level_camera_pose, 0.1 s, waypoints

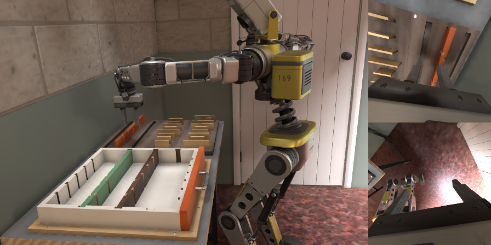R 354 245 1717, 0 100 0, 58 0 82, 110. L -244 377 1245, 1 100 0, -99 1 16, 40. Base. Camera 455, -2 30 95, 100 6 0
R588561679500600500558500582110 L439594561501600500401501516040 B500500500

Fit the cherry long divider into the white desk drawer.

L434598582500600500401500517040
